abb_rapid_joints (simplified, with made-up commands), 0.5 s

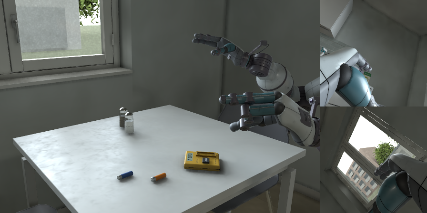R joints 73 40 -37 129 -22 -49 140, 777 -91 348, 69 72 10, 65 -67 35, 119, tips 21 -14 152, 30 130 154, 6 130 155. L joints 26 17 34 141 -3 -36 72, 593 519 248, 99 2 -17, -9 -74 -66, 83, tips 21 14 152, 22 -125 154, 8 -54 93. Torso joints 272. Camera 531 1183 449, 32 -91 -27, -94 -33 0
T_ROB_R: MoveAbsJ [73.1,40.3,-36.8,128.8,-22.3,-49.3,140.2], v10, fine, tool0;
T_ROB_R: g_MoveTo 119.0;
T_ROB_R: Set_thumb [21.2,-13.5,151.9];
T_ROB_R: Set_index [30.0,129.5,153.6];
T_ROB_R: Set_middle [5.7,130.2,154.5];
T_ROB_L: MoveAbsJ [25.9,17.0,34.2,141.0,-3.1,-35.9,72.1], v10, fine, tool0;
T_ROB_L: g_MoveTo 83.3;
T_ROB_L: Set_thumb [21.4,13.8,151.8];
T_ROB_L: Set_index [21.9,-125.5,154.1];
T_ROB_L: Set_middle [8.1,-54.5,92.8];
Set_torso [271.8];

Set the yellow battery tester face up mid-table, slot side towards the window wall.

T_ROB_R: MoveAbsJ [73.0,40.2,-36.8,128.8,-22.4,-49.3,140.3], v10, fine, tool0;
T_ROB_L: MoveAbsJ [18.5,27.0,30.4,140.3,-5.9,-30.0,64.4], v100, fine, tool0;
T_ROB_L: g_MoveTo 83.1;
T_ROB_L: Set_thumb [21.3,13.5,151.9];
T_ROB_L: Set_index [21.7,-129.5,152.5];
T_ROB_L: Set_middle [8.1,-54.5,92.6];
